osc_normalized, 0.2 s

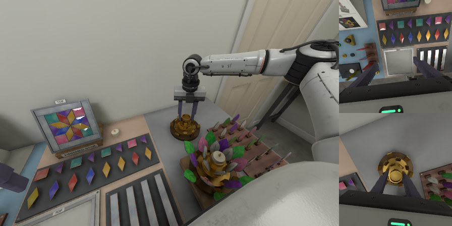R 482 -298 82, -1 0 -100, -49 -87 0, 52. L 350 270 219, 0 0 -100, 0 -100 0, 128. Base. Camera 145 -37 477, 67 -34 -66, -44 -90 0

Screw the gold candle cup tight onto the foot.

[0.000, 0.000, 0.000, 0.003, -0.002, 0.658, 0.18, 0.000, 0.000, 0.000, 0.000, 0.000, 0.000, -1.00, 0.000, 0.000, 0.000]
